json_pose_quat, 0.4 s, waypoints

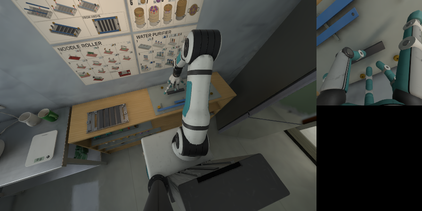R 570 -157 888, 0 1 -100, 99 12 0, 38, tips 0 -27 147, 111 -36 131, 16 21 146, -16 22 146, -111 -36 131. Base. Camera 7 166 1631, 49 -15 -86, -30 -96 0
{"arm": {"position": [0.570, -0.157, 0.888], "rotation": [0.003, -0.664, -0.748, -0.004], "gripper": 0.038, "thumb": [0.000, -0.027, 0.147], "index": [0.111, -0.036, 0.131], "middle": [0.016, 0.021, 0.146], "ring": [-0.016, 0.022, 0.146], "little": [-0.111, -0.036, 0.131]}, "base": [0.000, 0.000, 0.000]}

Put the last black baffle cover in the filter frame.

{"arm": {"position": [0.576, -0.187, 0.888], "rotation": [0.001, -0.711, -0.703, 0.001], "index": [0.114, -0.037, 0.128], "middle": [0.016, 0.022, 0.146], "little": [-0.113, -0.037, 0.129]}}
